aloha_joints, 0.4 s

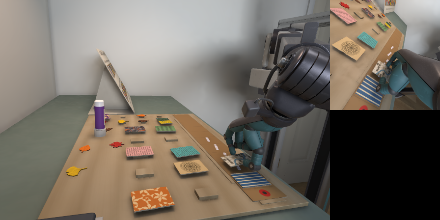R joints -41 81 253 -24 -107 137, 598 367 883, 0 2 -100, -13 -99 -2, 16, tips 17 22 105, 17 74 105, 7 33 76, -8 29 69, -17 31 61. Torso joints 706. Base. Camera 908 666 1100, -36 -90 -26, -93 36 5
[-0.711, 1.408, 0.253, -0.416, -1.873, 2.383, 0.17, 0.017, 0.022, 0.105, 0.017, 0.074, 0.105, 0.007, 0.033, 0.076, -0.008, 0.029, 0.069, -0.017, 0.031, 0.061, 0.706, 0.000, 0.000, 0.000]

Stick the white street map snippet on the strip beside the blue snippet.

[-0.709, 1.406, 0.254, -0.410, -1.868, 2.381, 0.01, 0.017, 0.026, 0.104, 0.017, 0.070, 0.104, 0.007, 0.033, 0.075, -0.008, 0.029, 0.068, -0.017, 0.032, 0.061, 0.706, 0.000, 0.000, 0.000]
